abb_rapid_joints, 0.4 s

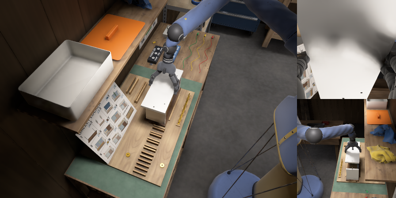R joints 110 49 -123 105 -55 14 -24, 772 -275 268, 5 26 -96, -99 17 0, 144, tips 0 -84 178, 15 83 178, -15 83 179. Torso joints 901. Base. Camera 660 635 1332, 13 -59 -79, -98 -21 -1
MoveAbsJ [109.8,48.7,-123.1,104.9,-55.4,13.9,-23.7], vmax, fine, tool0;
g_MoveTo 144.1;
Set_thumb [0.0,-84.0,177.9];
Set_index [15.2,82.6,178.4];
Set_middle [-15.2,82.6,178.8];
Set_torso [900.8];
Set_base [0.0,0.0,0.0];

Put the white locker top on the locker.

MoveAbsJ [109.8,51.9,-125.1,103.5,-55.3,14.3,-28.5], vmax, fine, tool0;
g_MoveTo 129.1;
Set_thumb [0.0,-53.2,182.8];
Set_index [15.2,56.8,182.5];
Set_middle [-15.2,57.7,183.4];
